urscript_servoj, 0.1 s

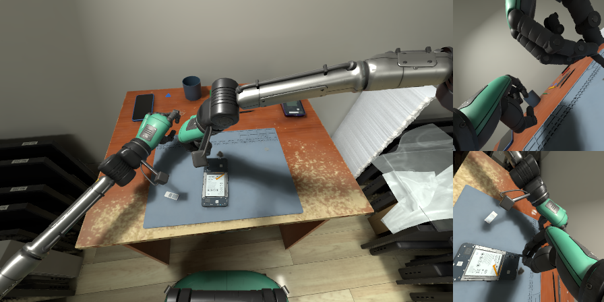R joints 106 21 -111 104 71 -45 18, 458 67 842, 15 -20 -97, 33 93 -14, 1, tips 13 35 124, 21 50 123, 4 52 123, -9 33 67, -19 34 62. L joints 9 39 -22 106 -18 -4 46, 574 161 824, 74 -24 -63, -53 37 -76, 11, tips 17 -29 106, 18 -65 108, 7 -44 74, -10 -40 66, -21 -39 60. Torso joints 216. Base. Head 0 44. Camera 148 0 1257, 60 0 -80, 0 -100 0
servoj([1.8524, 0.3641, -1.9350, 1.8235, 1.2406, -0.7885, 0.3175]) # right
rq_move(253) # right
set_thumb([0.013, 0.035, 0.124]) # right
set_index([0.021, 0.050, 0.123]) # right
set_middle([0.004, 0.052, 0.123]) # right
set_ring([-0.009, 0.033, 0.067]) # right
set_little([-0.019, 0.034, 0.062]) # right
servoj([0.1581, 0.6795, -0.3898, 1.8564, -0.3222, -0.0635, 0.8000]) # left
rq_move(227) # left
set_thumb([0.017, -0.029, 0.106]) # left
set_index([0.018, -0.065, 0.108]) # left
set_middle([0.007, -0.044, 0.074]) # left
set_ring([-0.010, -0.040, 0.066]) # left
set_little([-0.021, -0.039, 0.060]) # left
set_torso([0.216])
set_base([0.000, 0.000, 0.0000])
set_head([0.0025, 0.7664])

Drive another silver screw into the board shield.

servoj([1.8498, 0.3407, -1.9297, 1.8358, 1.1425, -0.8654, 0.5513]) # right
rq_move(255) # right
set_thumb([0.012, 0.038, 0.124]) # right
set_index([0.021, 0.049, 0.123]) # right
set_middle([0.004, 0.050, 0.122]) # right
set_ring([-0.009, 0.032, 0.068]) # right
set_little([-0.019, 0.033, 0.063]) # right
rq_move(225) # left
set_thumb([0.017, -0.028, 0.106]) # left
set_base([0.000, 0.000, 0.0003])
set_head([0.0038, 0.7662])
